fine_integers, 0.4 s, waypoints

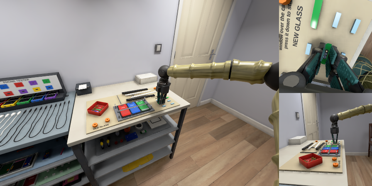R 784 -204 31, 0 0 -100, -93 -36 0, 13. Camera 141 -5 475, 87 -4 -50, -5 -100 0
78378,-20373,3079,25864,-17795,-54,1312

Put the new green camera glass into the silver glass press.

78375,-20218,4479,25827,-17787,46,1138
